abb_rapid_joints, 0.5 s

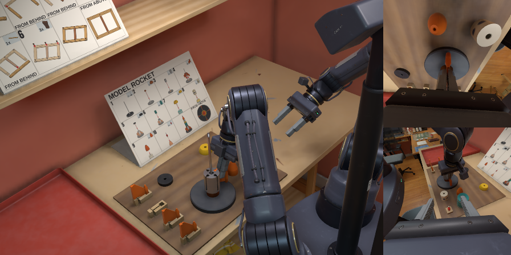R joints 67 20 33 116 32 59 50, 374 -257 199, 26 80 -53, 95 -31 0, 66. L joints -46 67 -16 76 -20 67 140, 460 -39 84, -1 38 -93, -100 -1 0, 2. Torso joints 538. Base. Camera -367 759 1167, 61 -51 -61, -69 -72 -8
T_ROB_R: MoveAbsJ [66.7,20.2,32.6,115.8,32.4,59.3,49.7], vmax, fine, tool0;
T_ROB_R: g_MoveTo 66.2;
T_ROB_L: MoveAbsJ [-46.5,67.3,-15.5,75.7,-19.7,66.5,139.9], vmax, fine, tool0;
T_ROB_L: g_MoveTo 2.2;
Set_torso [538.2];
Set_base [0.0,0.0,0.0];

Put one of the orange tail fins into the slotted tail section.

T_ROB_L: MoveAbsJ [-46.2,67.3,-15.3,75.5,-19.5,66.6,139.6], vmax, fine, tool0;
T_ROB_L: g_MoveTo 17.2;
Set_base [0.1,-0.1,0.0];
